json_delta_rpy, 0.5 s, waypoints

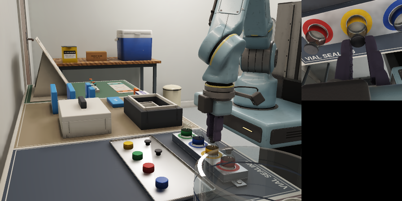R 418 316 73, 0 -1 -100, 0 -100 1, 17. Camera 778 871 308, -33 -91 -23, -94 34 1

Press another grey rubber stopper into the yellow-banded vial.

{"arm": {"position": {"x": -0.1, "y": -0.1, "z": 0.0}, "rotation": {"roll": 0.0, "pitch": -0.1, "yaw": 0.0}, "grip": 0.39}}
